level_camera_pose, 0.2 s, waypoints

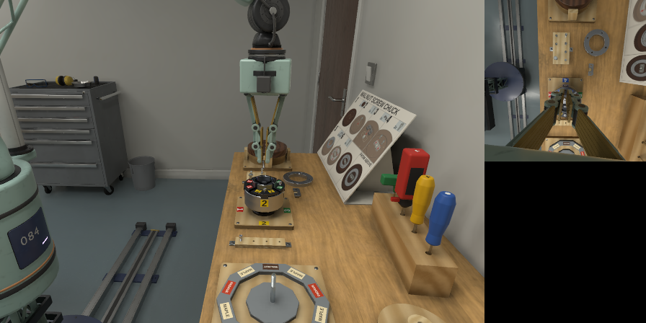R 58 283 754, 0 100 -2, 99 0 -17, 6. Camera 432, 0 38 93, 100 0 0
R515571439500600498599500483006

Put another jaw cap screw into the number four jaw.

R515575441500600500600500494000
